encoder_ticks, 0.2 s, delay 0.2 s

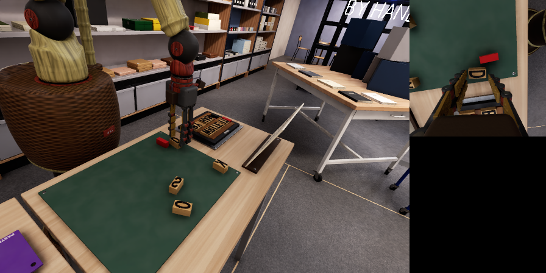R joints 3 11 39 101 0 30 110, 516 -24 38, 0 0 -100, -92 39 0, 51. Torso joints 255. Base. Camera 745 -567 411, -21 82 -53, 94 32 12
2082,2170,2488,3193,2048,2385,3302,51,255,0,0,2048

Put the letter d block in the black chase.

2081,2171,2488,3192,2047,2386,3303,38,255,0,0,2048
